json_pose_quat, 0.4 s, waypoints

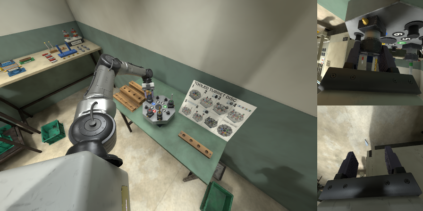R 322 -411 401, 0 0 -100, 62 -79 0, 61. L 256 663 147, -7 -64 -76, 99 -10 0, 41. Base. Head 75 52. Camera 179 73 767, 16 60 -78, 97 -25 0
{"right": {"position": [0.322, -0.411, 0.401], "rotation": [0.000, -0.945, -0.326, 0.000], "gripper": 0.061}, "left": {"position": [0.256, 0.663, 0.147], "rotation": [0.229, 0.697, 0.630, -0.255], "gripper": 0.041}, "base": [0.000, 0.000, 0.000], "head": [1.315, 0.899]}

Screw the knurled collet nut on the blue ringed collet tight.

{"left": {"position": [0.256, 0.662, 0.146], "rotation": [0.094, 0.903, 0.261, -0.329], "gripper": 0.032}}
